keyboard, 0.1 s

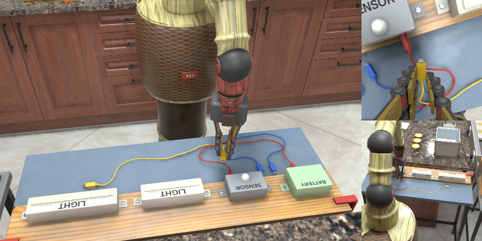R 120 703 698, 0 100 0, -99 0 11, 13. Base. Camera 777, 0 65 76, 100 0 0

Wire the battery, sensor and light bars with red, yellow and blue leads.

> d15 f3 w1 q4 x13
